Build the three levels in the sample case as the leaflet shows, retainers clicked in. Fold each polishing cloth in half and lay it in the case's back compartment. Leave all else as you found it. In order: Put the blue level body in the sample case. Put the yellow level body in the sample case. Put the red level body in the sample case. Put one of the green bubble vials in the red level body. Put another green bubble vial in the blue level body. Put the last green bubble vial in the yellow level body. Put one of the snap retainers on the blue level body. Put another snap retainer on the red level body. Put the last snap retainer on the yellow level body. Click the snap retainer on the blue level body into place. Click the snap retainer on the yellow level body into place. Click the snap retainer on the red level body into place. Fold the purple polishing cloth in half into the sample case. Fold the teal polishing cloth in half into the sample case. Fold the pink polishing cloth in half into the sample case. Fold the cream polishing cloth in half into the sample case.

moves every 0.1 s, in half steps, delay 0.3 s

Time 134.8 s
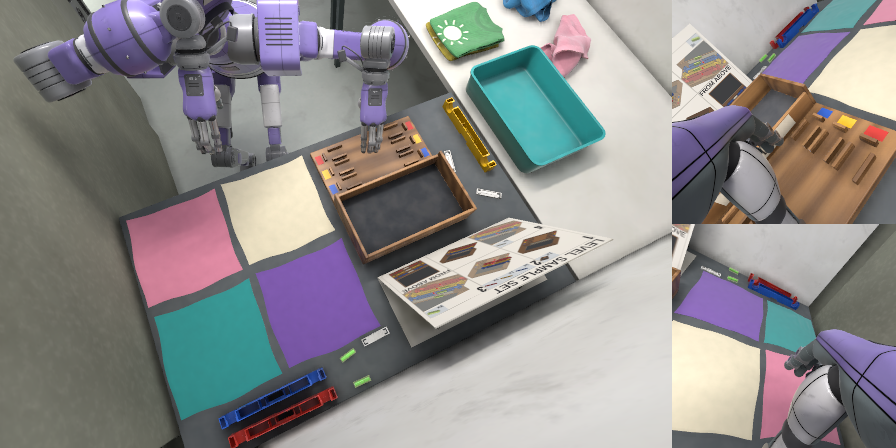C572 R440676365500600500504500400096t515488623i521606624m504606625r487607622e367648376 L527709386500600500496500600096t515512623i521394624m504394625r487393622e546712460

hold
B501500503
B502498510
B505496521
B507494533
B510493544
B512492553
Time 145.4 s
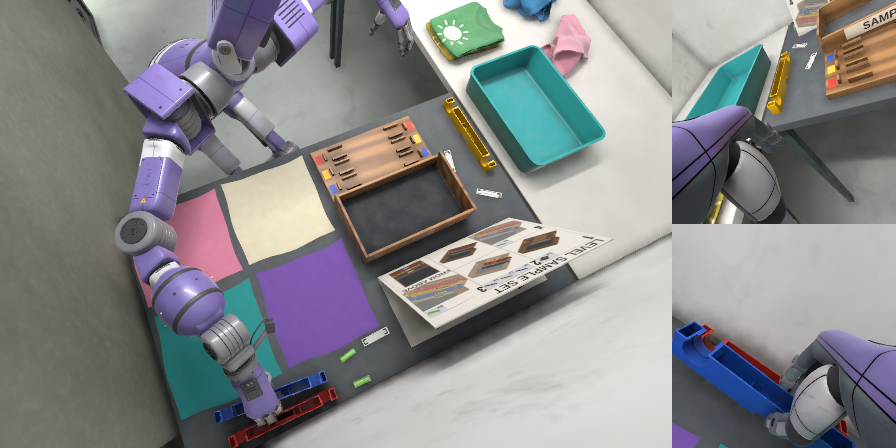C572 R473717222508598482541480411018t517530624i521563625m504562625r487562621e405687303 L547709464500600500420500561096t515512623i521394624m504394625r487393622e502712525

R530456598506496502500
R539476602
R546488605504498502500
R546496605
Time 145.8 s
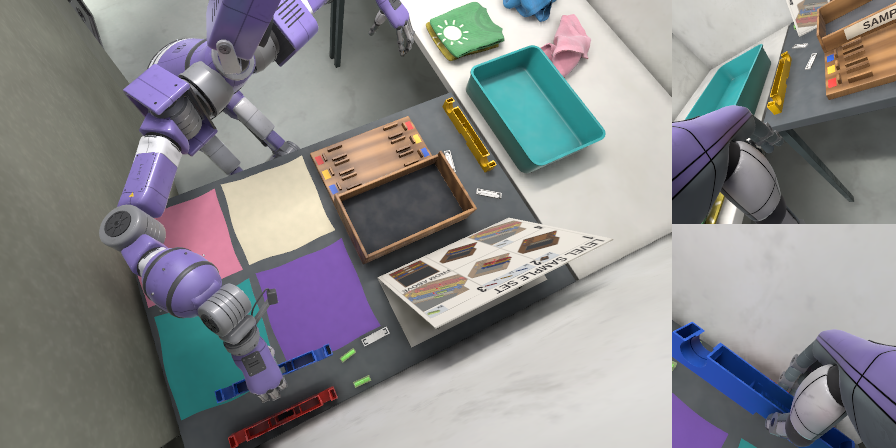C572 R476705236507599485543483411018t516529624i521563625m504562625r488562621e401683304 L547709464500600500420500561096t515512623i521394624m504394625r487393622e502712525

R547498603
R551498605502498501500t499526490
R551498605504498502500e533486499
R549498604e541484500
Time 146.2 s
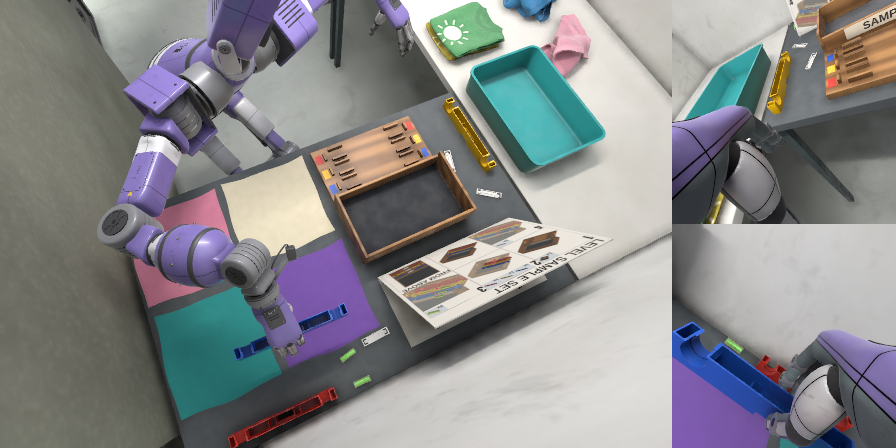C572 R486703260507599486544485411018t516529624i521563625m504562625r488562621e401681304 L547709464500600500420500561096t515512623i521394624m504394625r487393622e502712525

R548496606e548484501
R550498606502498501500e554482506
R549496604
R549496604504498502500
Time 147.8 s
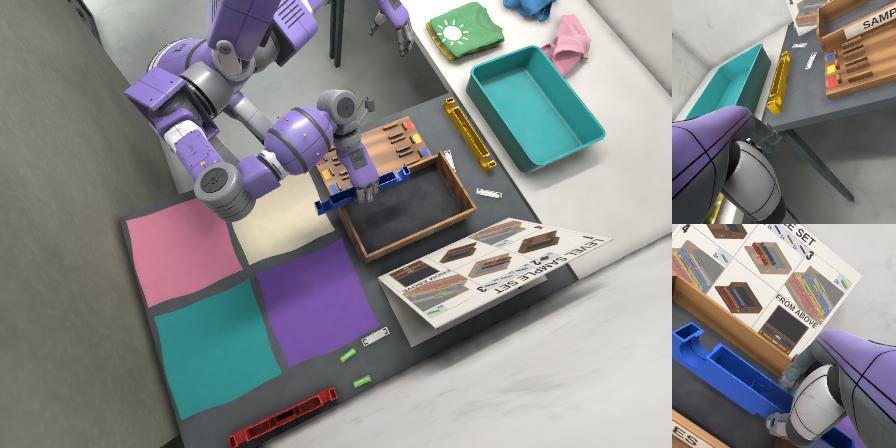C572 R528704345505599490546488412018t516529624i521563625m504562625r488562621e455665324 L547709463500600500420500561096t515512623i521394624m504394625r487393622e502712525

R546534581
R532548553
R520554528
R509544508
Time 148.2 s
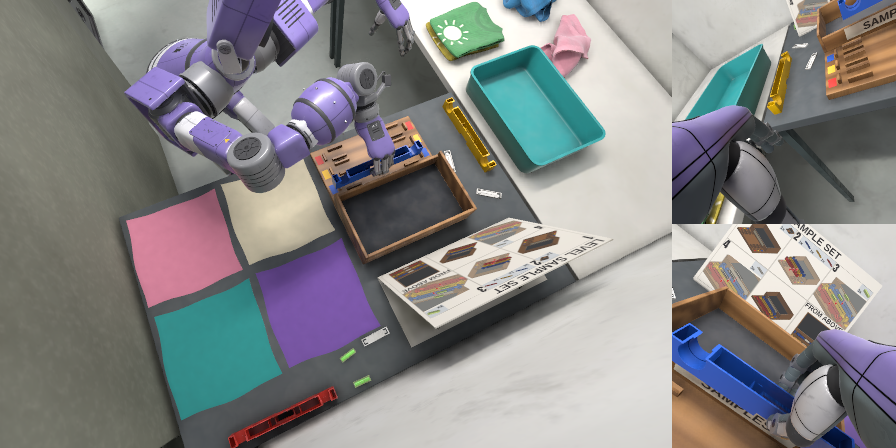C572 R538708364505599490546488412018t515529624i521562625m504562625r488562621e469665339 L547709464500600500420500561096t515512623i521394624m504394625r487393622e502712525

R506530502
R502514501
hold
hold
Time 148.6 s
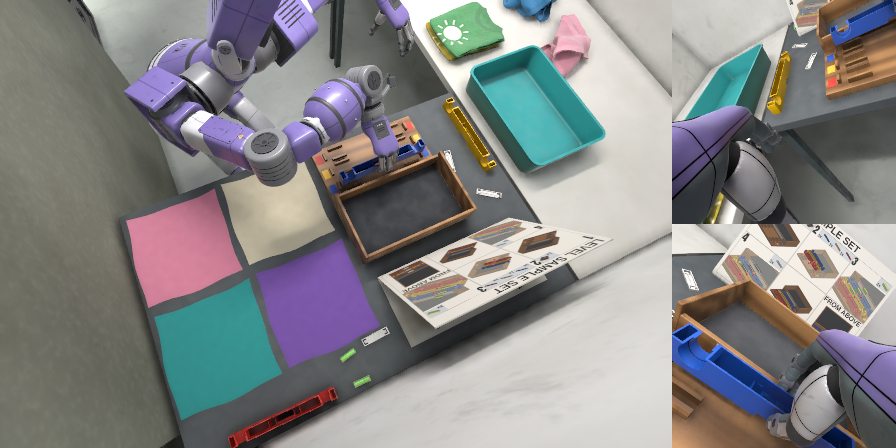C572 R541717368506599490546488412018t515529624i521562625m504562625r488562621e473669342 L547709463500600500421500561096t515512623i521394624m504394625r487393622e502712525

R500502500
R500506500
R500510500
R500512500500502500500
R500514500
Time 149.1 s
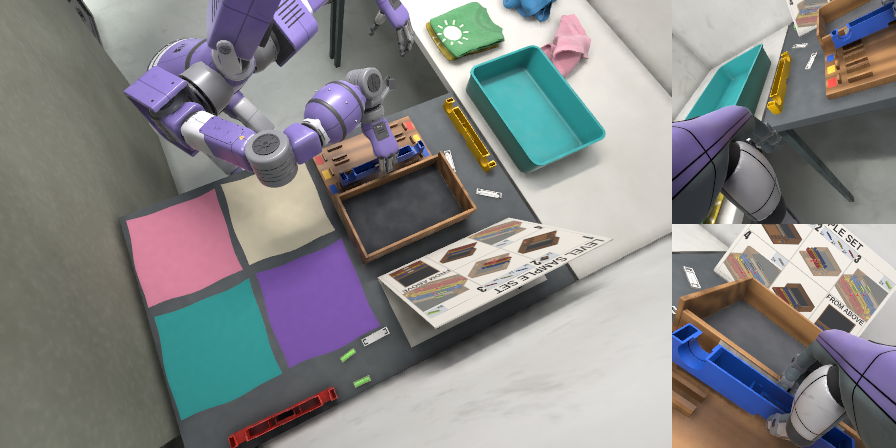C572 R541718368506599490546488412018t515529624i521562625m504562625r488562621e473670341 L547709464500600500420500561096t515512623i521394624m504394625r487393622e502712525

R500516500
R500516500498500499500
R500516500
R501514498500500500500
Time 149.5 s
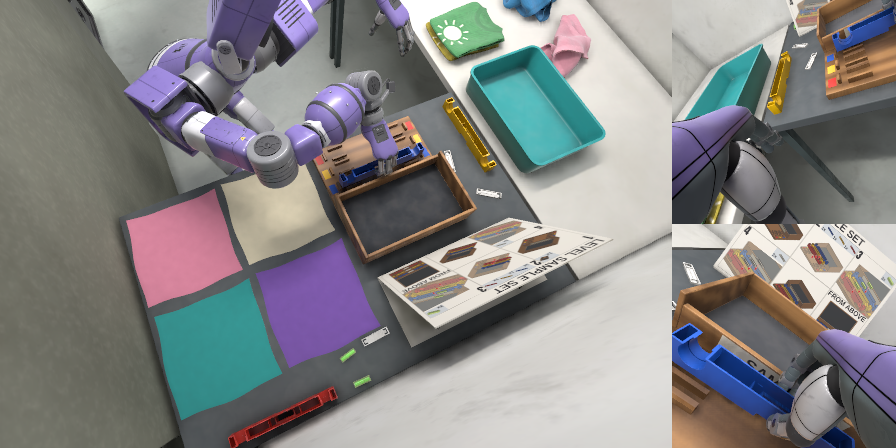C572 R541721367506599490546488412018t515529624i521562625m504562625r488562621e473671342 L547709464500600500420500561096t515512623i521394624m504394625r487393622e502712525

R501514498
hold
hold
hold
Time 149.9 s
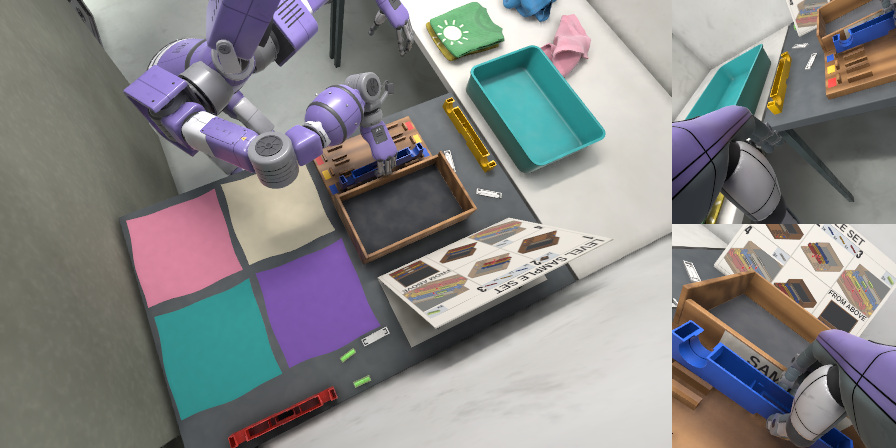C572 R541722368507599488545487412018t515529624i521562625m504562625r488562621e474672342 L547708464500600500420500561096t515512623i521394624m504394625r487393622e502712525

hold
R498502499499502502500
R498494499497502501500
hold
R500494500499500502500
R500500500
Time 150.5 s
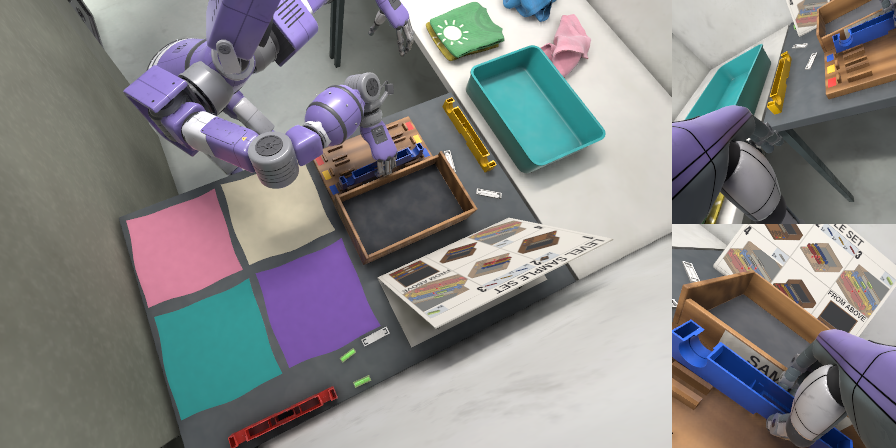C572 R541722368507599487545485412018t515529624i521562625m504562625r488562621e474672342 L547709464500600500420500561096t515512623i521394624m504394625r487393622e502712525

R502502501498502504500
R502504501498502506500
R501502503496500505500
hold
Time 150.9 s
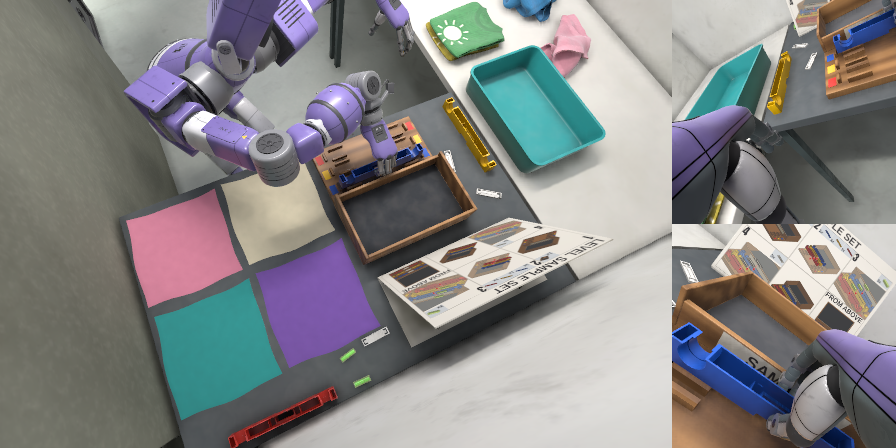C572 R541722367506599486545485412018t515529624i521562625m504562625r488562621e474671343 L547709464500600500420500561096t515512623i521394624m504394625r487393622e502712525

hold
R500502500501500498500
R500502500502500496500
hold
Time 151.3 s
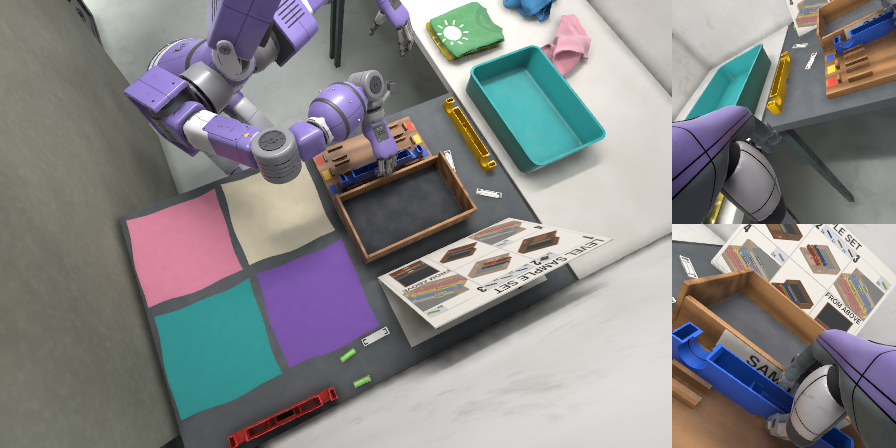C572 R541722368503599484545484412018t515529624i521562625m504562625r488562621e475671344 L547709464500600500421500561096t515512623i521394624m504394625r487393622e502712525

hold
R499500502t500520494i499489497m500493498r500497499
R498500504t500507498i500496499m500498499r500499500
R498498506t500499500i500501500m500501500r500501500
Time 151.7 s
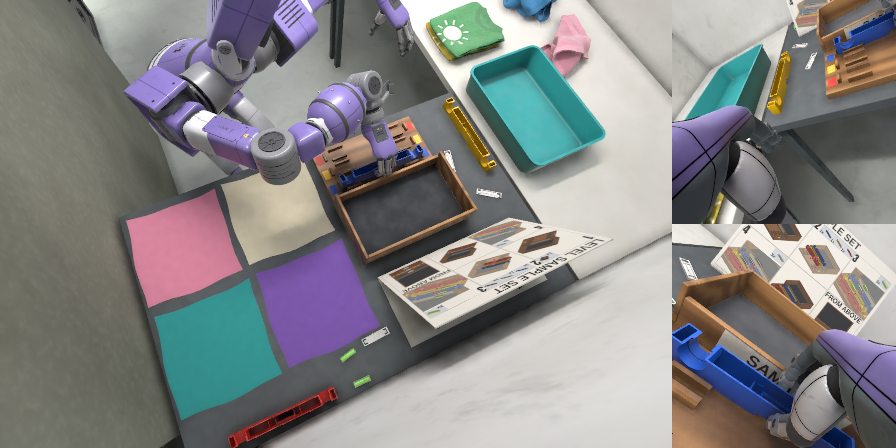C572 R541722368505599484544484412018t515529624i521562625m504562625r488562621e475672344 L547709464500600500420500561096t515512623i521394624m504394625r487393622e502712525

R497498507t500499500i500501500r500501500
R497496507t500498500i500501500m500501500r500502500
R498492504t500498500i500502500m500502500r500503500
R500484500t500495500i500505500m500507500r500507500
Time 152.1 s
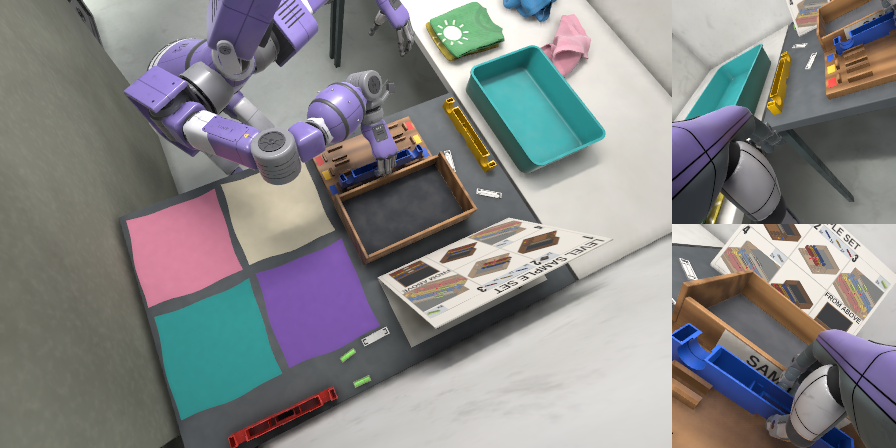C572 R541722368505599484544484412021t515527624i521564625m504564625r488563622e475671344 L547709463500600500420500561096t515512623i521394624m504394625r487393622e502712525

R500476500i500506500
R501468498t500497500i500504500r500505500
R501464498t500499500i500502500
R501464498t500501500
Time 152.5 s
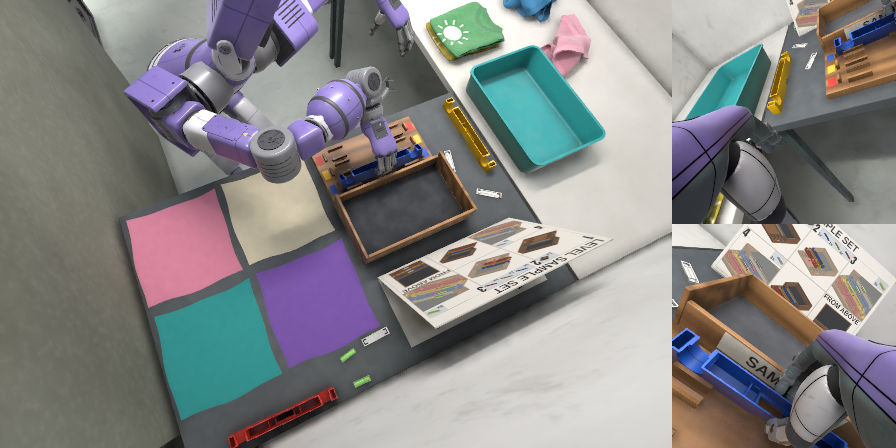C572 R541719369505599485544484412031t515523624i521569625m504569625r488569621e475670344 L547709464500600500420500561096t515512623i521394624m504394625r487393622e502712525

R501468498
R501480498
hold
hold
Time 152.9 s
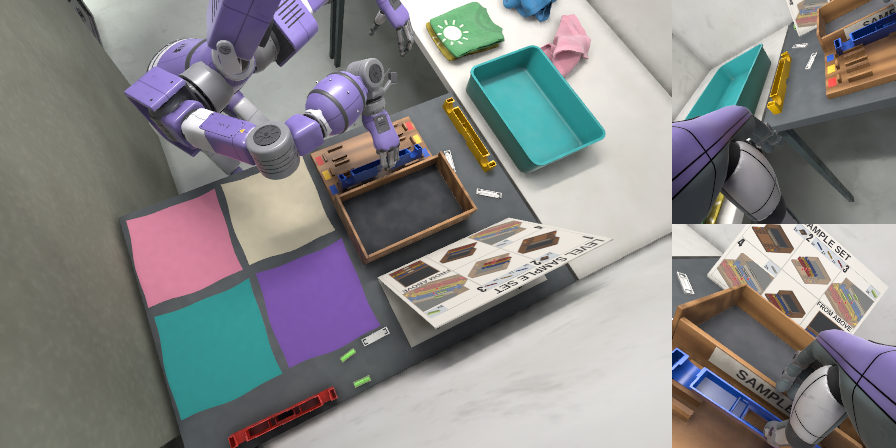C572 R541712368505599484544484412033t515523624i521571625m504571625r488571622e474666345 L547709464500600500420500561096t515512623i521394624m504394625r487393622e502712525

hold
R497506503497500497500t500498500i500502500m500502500r500502500
R495510507492500494500
R493516512485498489500
R492520514480498487500
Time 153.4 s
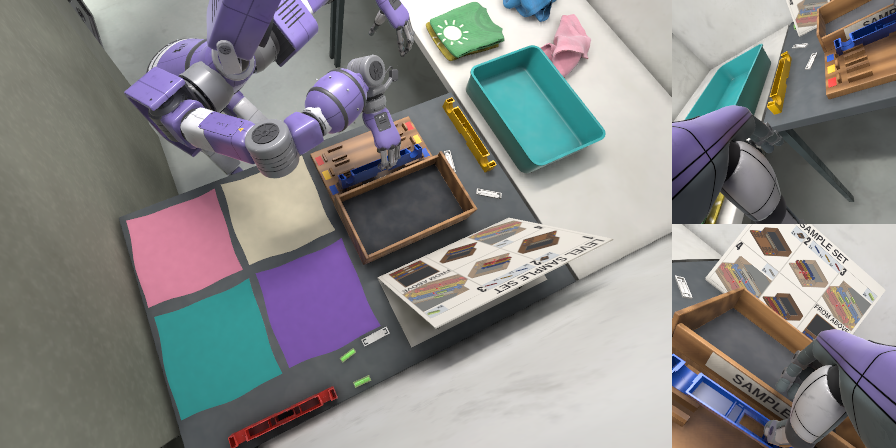C572 R541711368505599484544484412033t515523624i521571625m504571625r488571622e473666345 L547709464500600500420500561096t515512623i521394624m504394625r487393622e502712525

R493530510481498488500
R496534505485500489500e515526511
R501532498490500493500e512536498
R502528494e507536494
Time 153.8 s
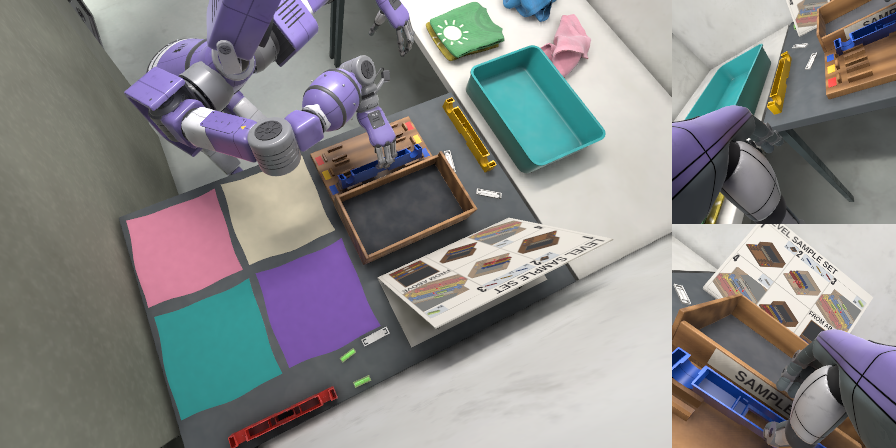C572 R540715370513596473543471415037t515521624i521573625m504573625r488573622e474666346 L547709464500600500420500561096t515512623i521394624m504394625r487393622e502712525

R502520494
R502514496
R502506496
R501502498
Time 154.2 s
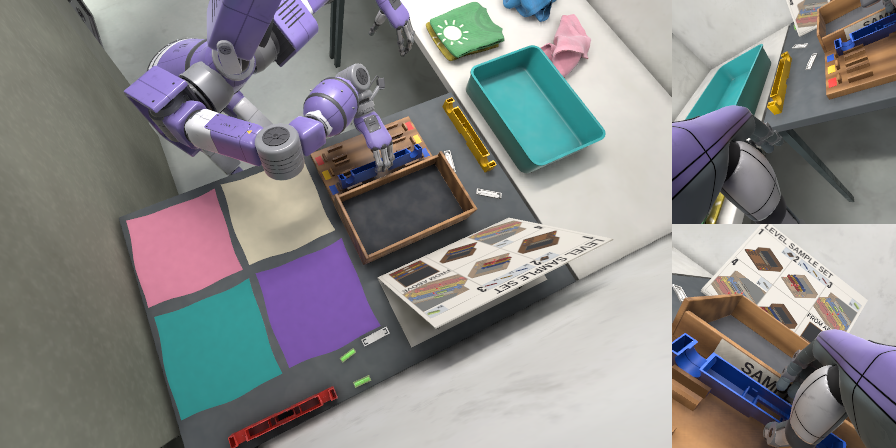C572 R540721369516593468542464417037t515521624i521573625m504573625r488573622e477673347 L547709464500600500420500561096t515512623i521394624m504394625r487393622e502712525

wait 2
Rt500505500i500495500m500495500r500495500
hold
Ri500495500m500495500r500495500
Rt500504500i500495500m500495500r500495500
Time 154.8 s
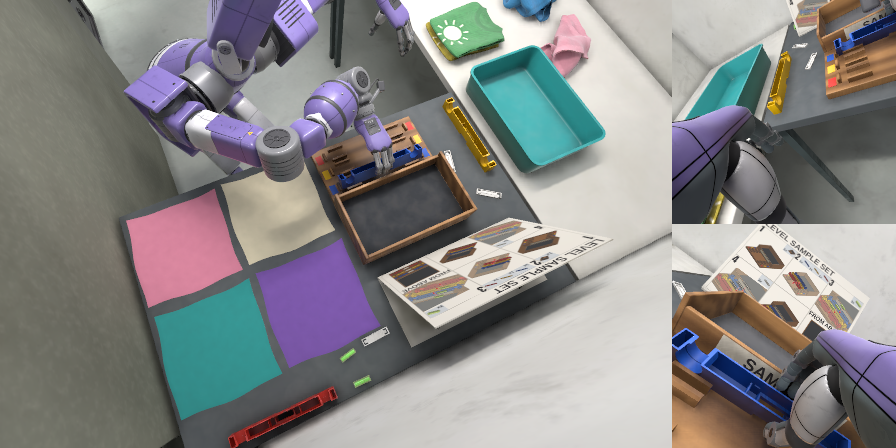C572 R540722369516593468542464417036t515521624i521573625m504573625r488573622e477673346 L547709464500600500420500561096t515512623i521394624m504394625r487393622e502712525

Rt500503500i500495500m500495500r500495500
Rt500504500i500495500m500495500r500495500
Rt500499500i500494500m500494500r500495500
Rt500501500i500498500m500499500r500495500
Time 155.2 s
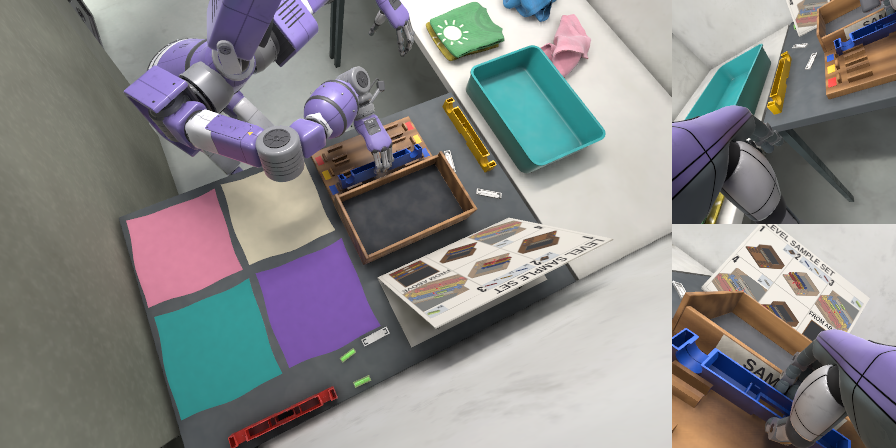C572 R540722369516593468542464417026t515526624i521567625m504567626r488567622e477673347 L547709464500600500420500561096t515512623i521394624m504394625r487393622e502712525

Rt501509498i500495498m500498499r500495500
Rt501518495i499492497m500497498r500498499
Rt502524493i499489496m500495498r500497499
Rt502522493m500495498r500496498
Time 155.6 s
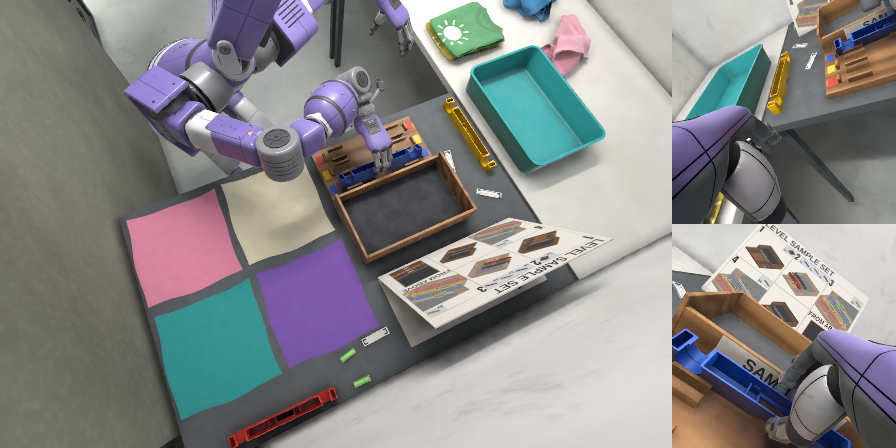C572 R540722369516593468542464417022t515526625i521563626m504563626r488561622e477673347 L547709463500600500420500561096t515512623i521394624m504394625r487393622e502712525

Rt502522493i500488496m501494498
hold
Rr501496499
hold
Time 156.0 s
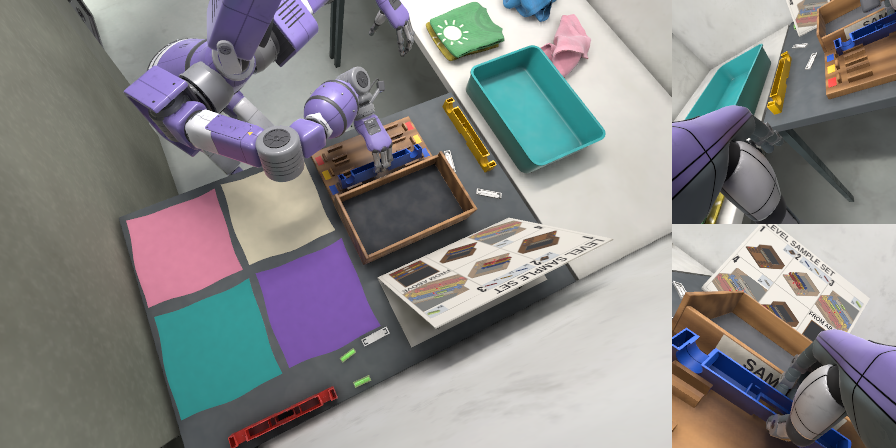C572 R540722369516593468542464417019t515529624i521562625m504562625r487561622e477673347 L547709464500600500420500561096t515512623i521394624m504394625r487393622e502712525

hold
R501498498507500503500
R502496496515500506500
R502496494518500508500
R503496493520500509500
R505496493520500509500
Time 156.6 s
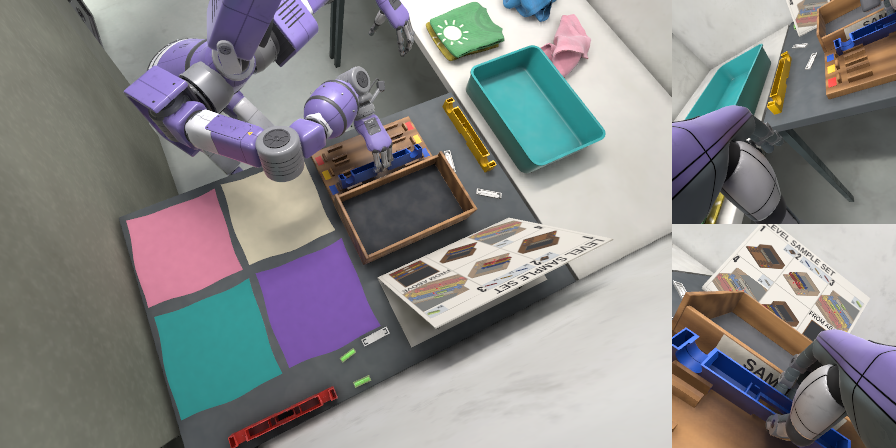C572 R540722369515594471543467416019t515528624i522562625m505562625r488561622e476673345 L547709464500600500420500561096t515512623i521394624m504394625r487393622e502712525

R502498494518500508500e490490487
R502500494517500507500
R502498494516500509500e491490490
R502500494518500510500
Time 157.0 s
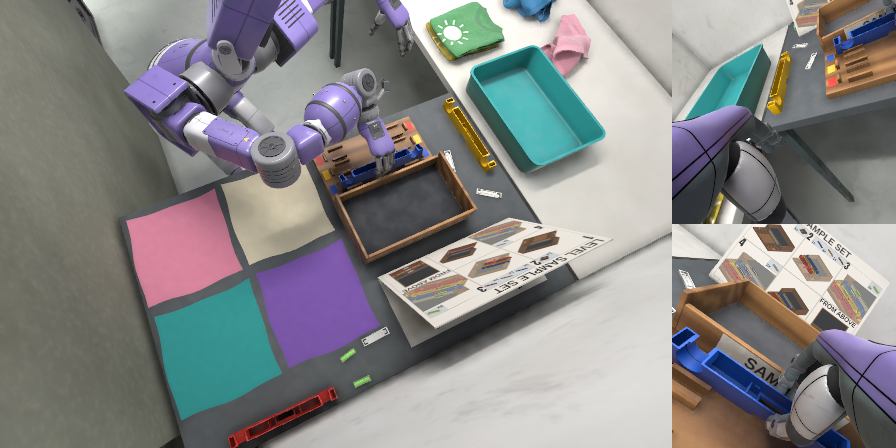C572 R541721368510598483544480413019t516528624i522562625m505562625r488561622e475674342 L547709464500600500420500561096t515512623i521394624m504394625r487393622e502712525

R502500494518500508500
R502504494517502507500
R503506493515502506500
R502510494511500505500
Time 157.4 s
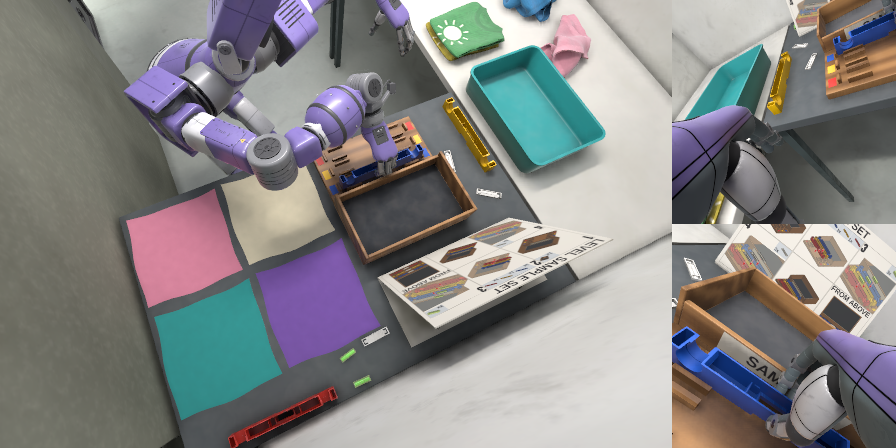C572 R541721367503600496545495411019t516528624i522562625m505562625r488561622e472672340 L547709464500600500420500561096t515512623i521394624m504394625r487393622e502712525

R502514494509500504500
hold
R502518496i499490497m500498499
hold
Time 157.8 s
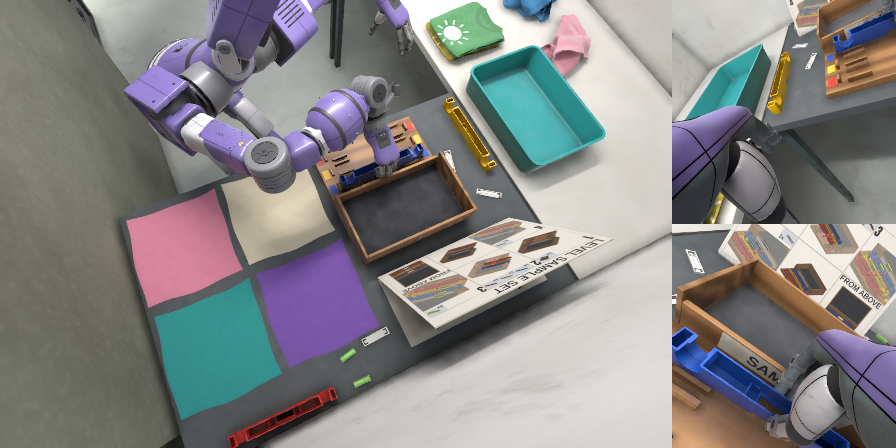C572 R541721367500600504545503411019t515527625i522561625m505560625r488560622e472673339 L547708464500600500420500561096t515512623i521394624m504394625r487393622e502712525

hold
R500506500497500501500i499489496m500496498
R499498502490500498500
R498496506485500494500
R495498507484500491500
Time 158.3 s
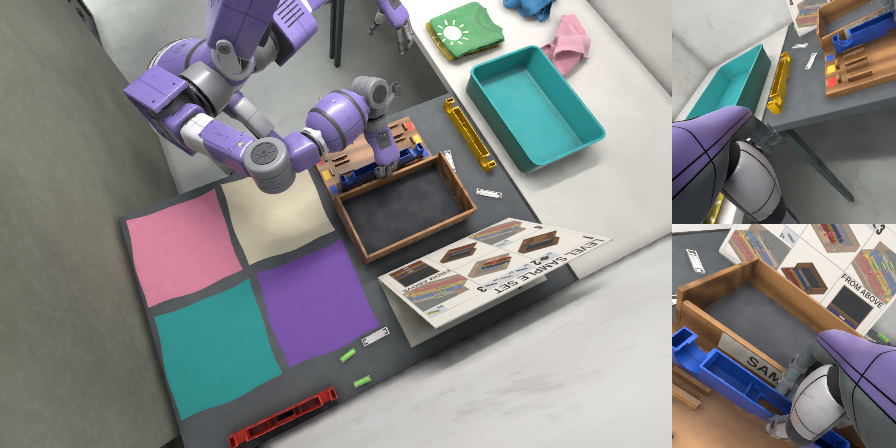C572 R541720367500600504545503411019t515527625i521561625m505560625r488560622e472673339 L547709464500600500420500561096t515512623i521394624m504394625r487393622e502712525

R495502507486500492500
R498504504489502495500
R498506504491502496500
R498506504493500497500
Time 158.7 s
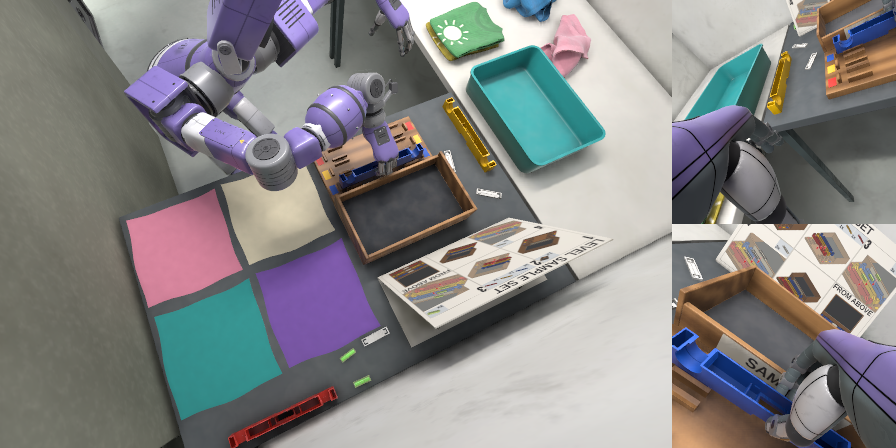C572 R541720368505600493545492411019t515527625i521561625m504561625r488560622e473671341 L547709464500600500420500561096t515512623i521394624m504394625r487393622e502712525

R499504502
R500504500498500499500
R500504500
R499504502
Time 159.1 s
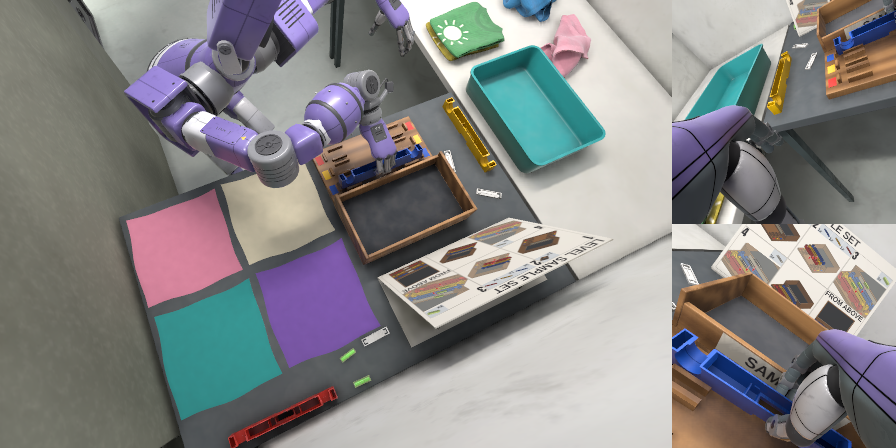C572 R541721368507599487545485412019t515527624i521561625m504561625r488560622e474671342 L547709464500600500421500561096t515512623i521394624m504394625r487393622e502712525

hold
hold
Rt501511497i500494498m500497498r500498499
R500498500t500499500i500499500m500499500r500499500
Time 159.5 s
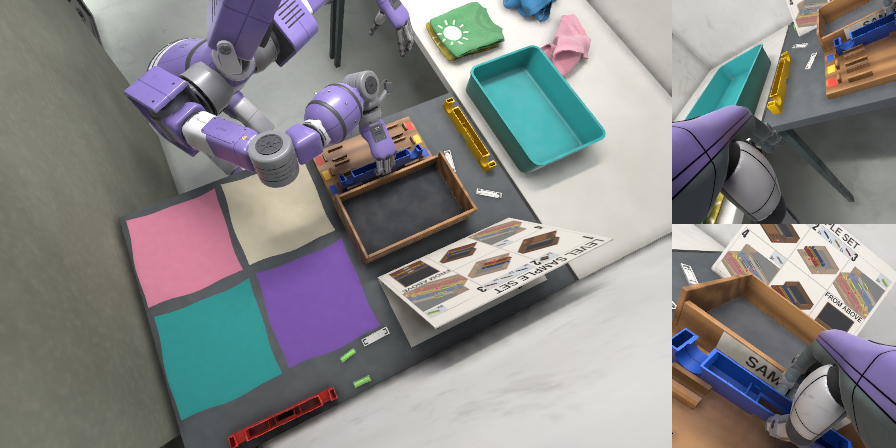C572 R541722368508599486545484412019t515528624i521562625m504562625r488561622e474671342 L547709463500600500420500561096t515512623i521394624m504394625r487393622e502712525

Ri500501500m500501500r500501500
R500496500t500498500i500501500m500501500r500502500
R500494500t500499500i500502500m500502500r500503500
R501490498t500498500i500503500m500503500r500503500
R501484498t500497500i500505500m500505500r500507500
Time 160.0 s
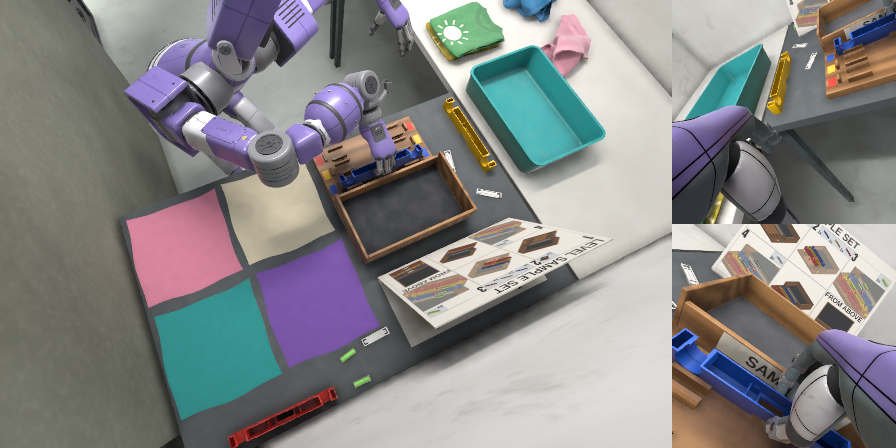C572 R541722368508599486545484412022t515526625i521563625m504563625r488562622e474671342 L547709464500600500420500561096t515512623i521394624m504394625r487393622e502712525

R501480498t500499500m500505500
R501472498
R501466498
R500464500t500501500
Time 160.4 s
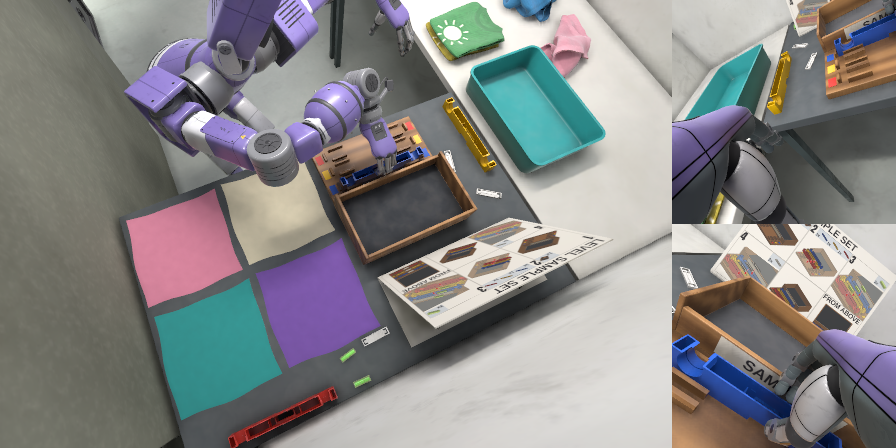C572 R541719368508599487545485412030t515523625i521568625m504568625r488568622e473670342 L547709464500600500420500561096t515512623i521394624m504394625r487393622e502712525

R500468500
R500482500
R500494500
hold
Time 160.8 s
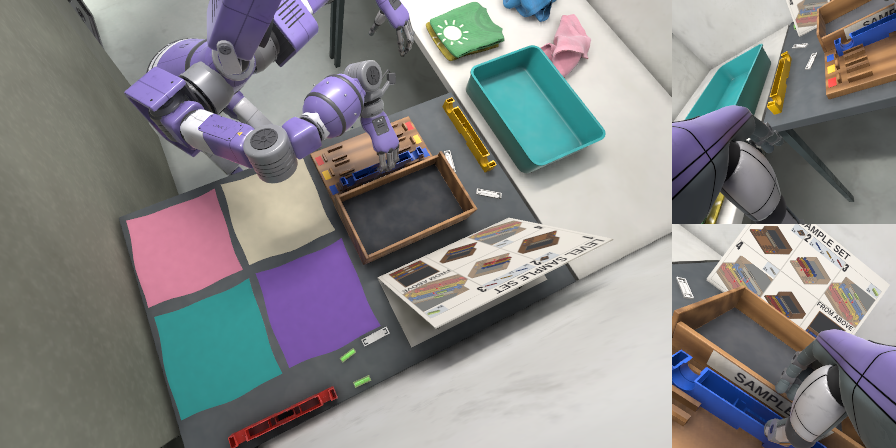C572 R541711368508599487545484412030t515524625i521569625m504569625r487570622e472666343 L547709464500600500420500561096t515512623i521394624m504394625r487393622e502712525

hold
Rt500499500i500502501m500499500
Rt500491501i499511502m500492496r500495497
Rt500479502i497524502m501478478r501479485
Rt500469499i495531498m501478463r502472467
Rt500472497i495525496m501486459r502476453
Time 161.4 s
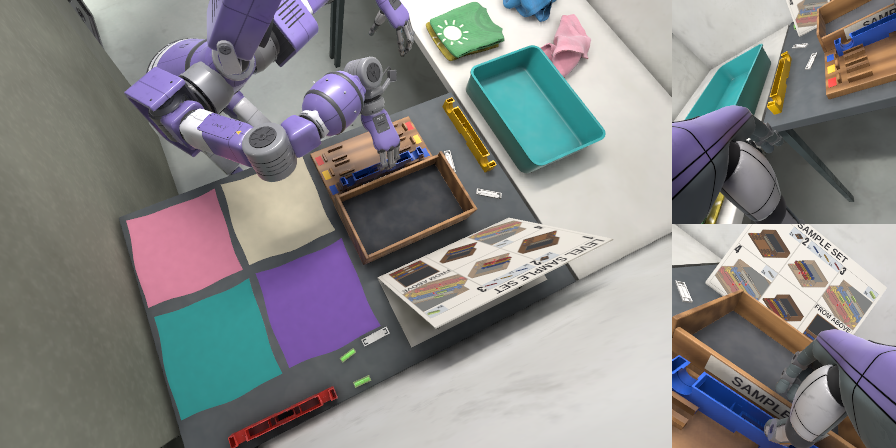C572 R541711368508599487545485412032t515523625i521572626m504567624r488569621e472666343 L547709464500600500420500561096t515512623i521394624m504394625r487393622e502712525

Ri498514496m500495474r502490460
Ri498506498m501498486
Rm501498494
Rm501499496r500501498
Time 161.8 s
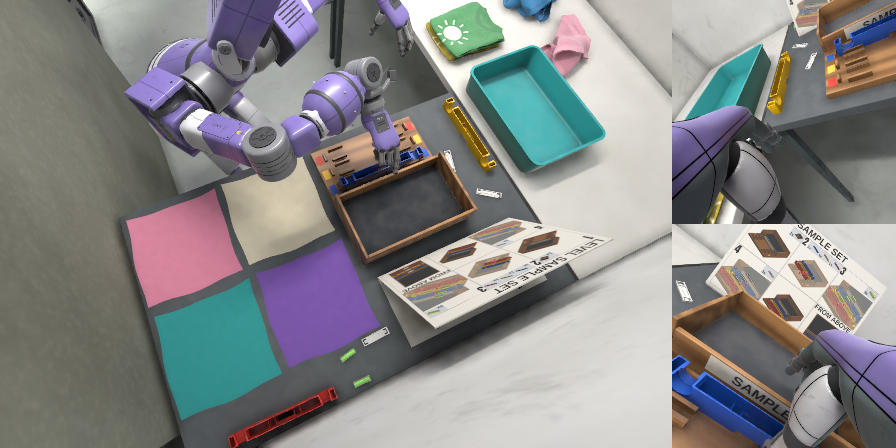C572 R541711368508599487545485412066t515493624i516602625m505545584r490539581e472666343 L547709464500600500420500561096t515512623i521394624m504394625r487393622e502712525

hold
Rt500502501 Lm500501500r500501500
R497496492498500499500t500511502i500494502 L504500495500498500500t500494501i500506501m500506500r500506500
R491490476t500517502i500489502 L513500486500494500500t500489501i500511501m500512500r500512500
R480482455496500498500t500514500i500489501 L522500475501488498500t500489501i500512501m500512500r500512500
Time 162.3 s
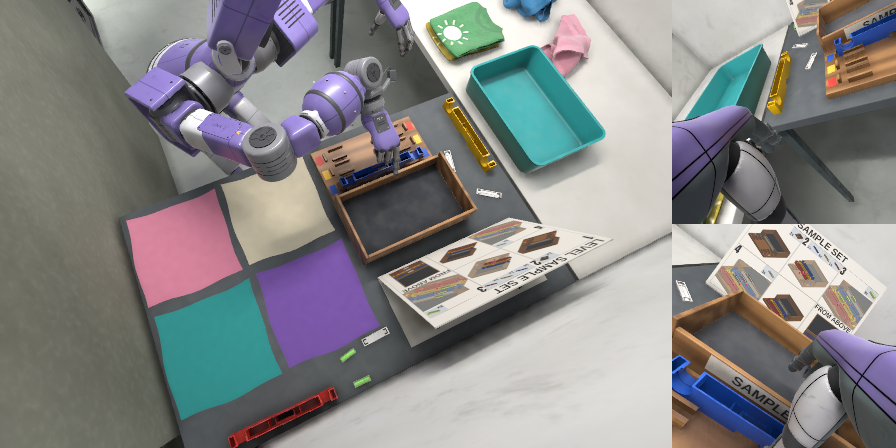C572 R541711368508599487545485412071t515488623i515606624m506543575r490540566e472666343 L547709464500600500420500561096t515512623i521394624m504394625r487393622e502712525

R473476436t500509499i500488500 L532498466499482497500t500487500i500512500m500512500r500512500
R466474422496502498500t500508499i500490499 L539498456499478497500t500488500i500511500m500512500r500512500
R460474411494502498500t500512500i500488500 L545498452499476497500t500488500i500511500m500512500r500512500
R454480404494502498500t500514500i500487500 L548498449499474497500t500487500i500511500m500512500r500512500
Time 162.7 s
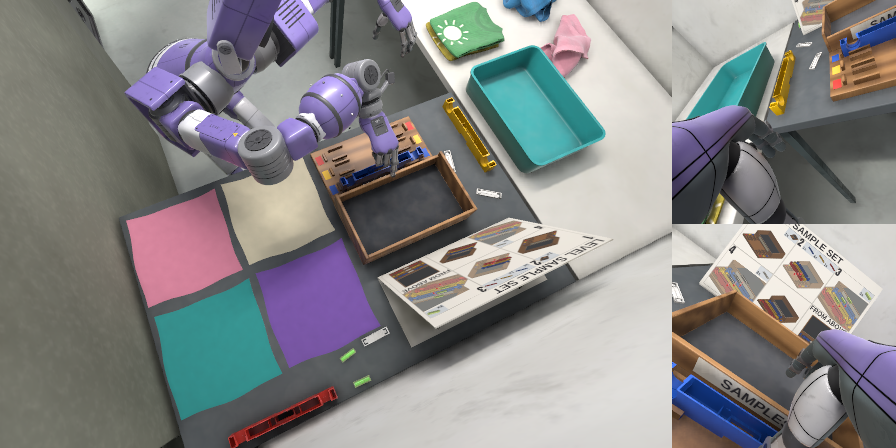C572 R538708361509598485545482412050t515504625i515594626m506543575r490540566e467664337 L550709460501600500417500556080t515501624i521406626m504406625r488405622e506708524

R450488404494500498500t500511500i500487500 L548498449499474497500t500493500i500503500m500501500r500505500
R446494407494500498500t500502500i500497500r500500499 L546498448499474497500t502473495i500514498m500507498r500504500
R444496406494502498500t501508499i501491499m500500497r500500498 L547498446500474496500t500499500i500504500m500504500r500503500
R444498406496502500500t500501500i500497500m499500500r500499500 L549498447500474496500t500501500
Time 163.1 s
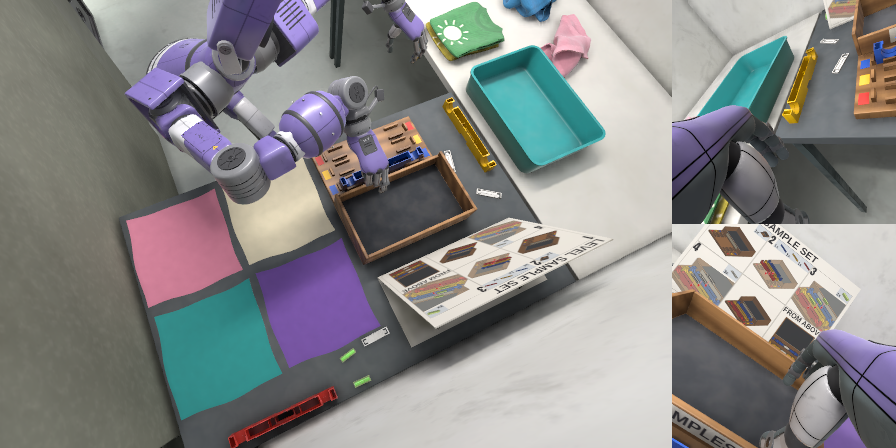C572 R531704345510598482543479412033t515515624i515582625m506543575r490540566e457662327 L559708451502600500410501543055t515488624i521418626m504418625r488418622e512699522

R447498405496502500500t500499500i500498500r500500501 L548498449499474497500
R450500404494500498500t500507499i500492499m500500499r500500499 L548498449499474497500r500501500
R450502403494500498500t500499500i500501500m500500501r500501500 L548500449502474496500
R453506401494502498500t500508499i500493499m500500499r500500499 L549504447500474496500e538452436
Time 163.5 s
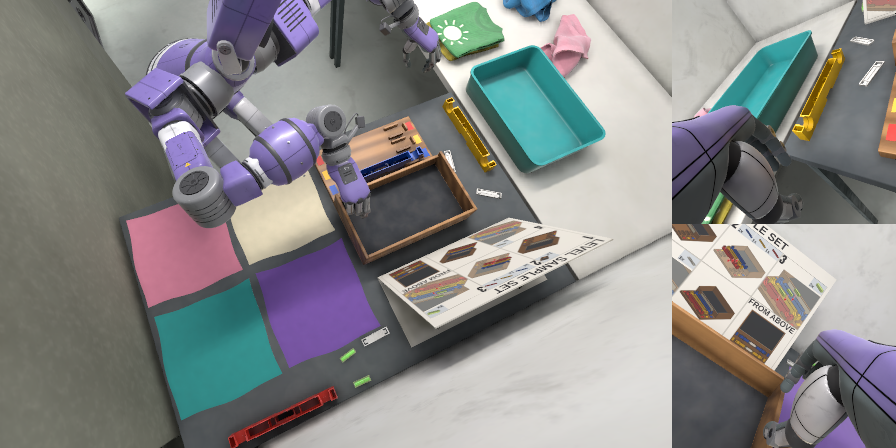C572 R518703323511597478543475413020t515522624i516572625m506543573r490540565e437665313 L570708439503600500403503523040t515480624i521425625m504424625r488423622e523683512

R458510399494502498500t500496501i500504501m500500501r500500501 L548508449499474497500e538464431
R463514399494502498500 L547510451499476497500e534468432
R464514397494500498500 L547512451499478497500
R465514400494500498500t500498500 L549514451500478496500
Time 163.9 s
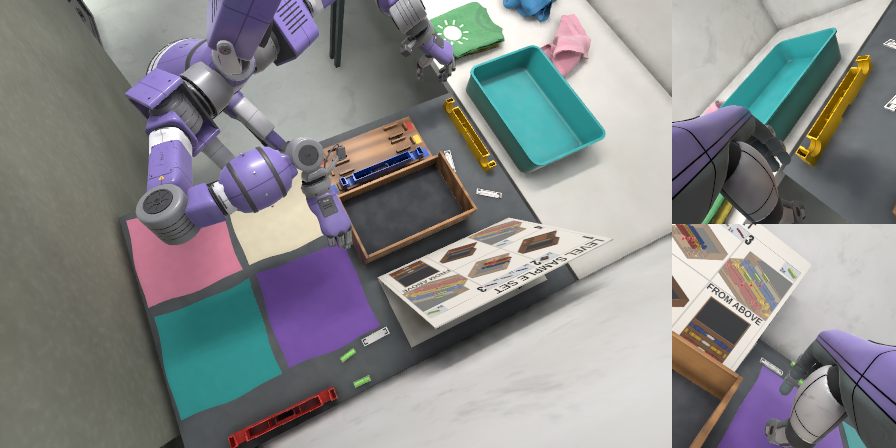C572 R508703303513596474541471414016t515525624i516569625m506543573r490540565e420669307 L580708428505600501400505504042t515482624i521425626m504424625r488424622e531672499

R463514399494502498500 L549516451499478497500
R463512399494502498500e447520497 L550516450499478497500
R461514398494502498500i499500500e454514500 L549516451499478497500
R463512399495500496500 L549516451502478496500
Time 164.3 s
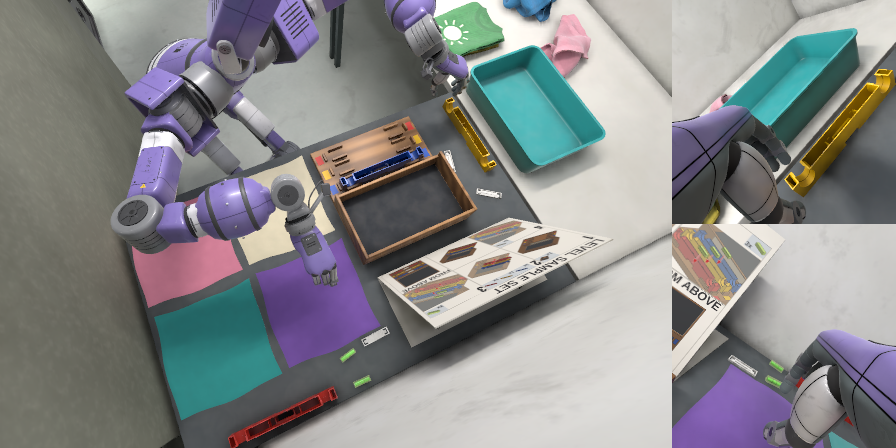C572 R501706282514595471541468415021t515521624i516572626m506543574r490540566e407675305 L590711418506600502401506487042t515482624i521425626m504424625r488424622e537666484

R465512400495500496500 L549514451502478496500
R463512399494500498500 L544512454499480497500
R463514399494502498500 L538512462499482497500
R463514399494502498500 L530510471499486497500
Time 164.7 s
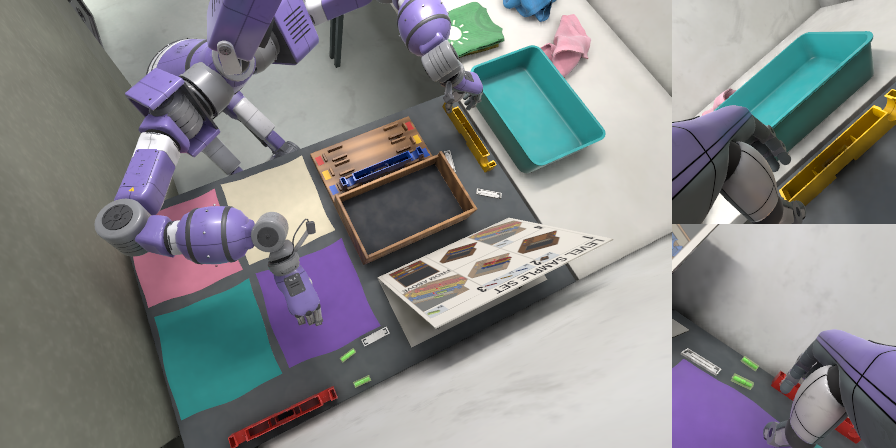C572 R493709261515593468540464415021t515521624i515572626m506543574r490540566e399679305 L600714408507600503404507472042t515482624i521425626m504424625r488424622e541665466

R463514399494502498500 L523508477499490497500
R463514399494500498500 L513504486499494497500
R466512407494500498500e510502498
R470510418494502498500 L502500501
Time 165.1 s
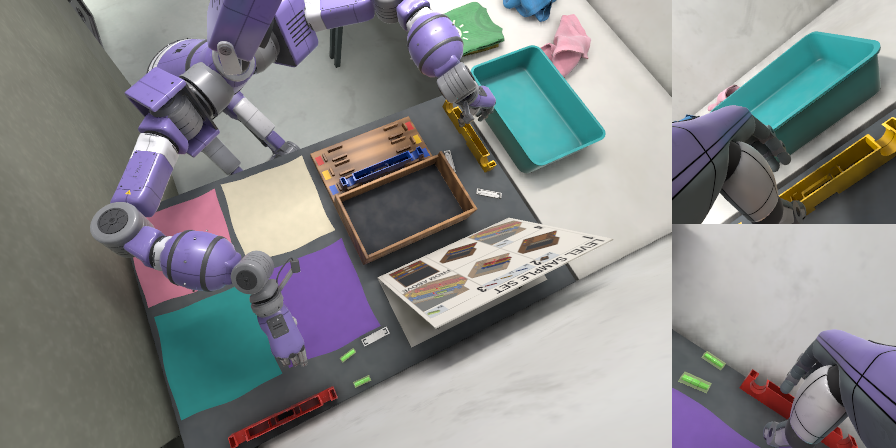C572 R486711242516592465539461416021t515521624i515572626m506543574r490540566e397681305 L607716401507600503408508461042t515482624i521425626m504424625r488424622e542667455

R477508431495502496500
R483508449
R486504466496500498500
R494500482
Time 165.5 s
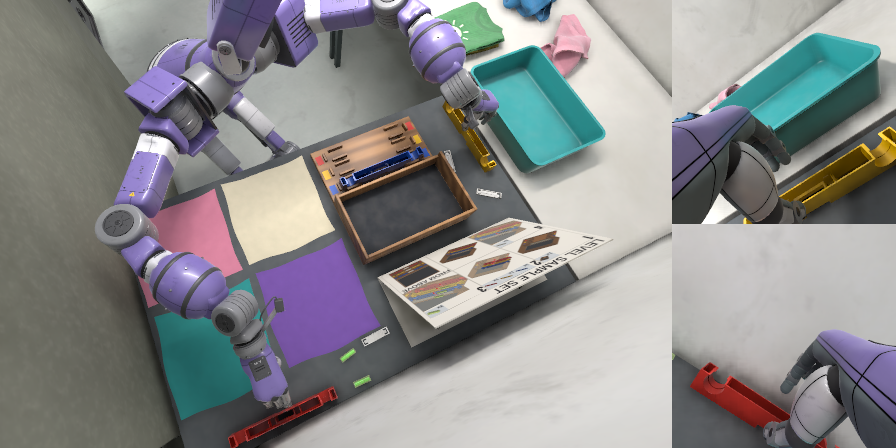C572 R478714221517591461537458417021t515521624i515572626m506543574r490540566e400683304 L609717399508600503409509459042t515482624i521425626m504424625r488424622e542667452

hold
hold
hold
Li500501500m500501500r500501500
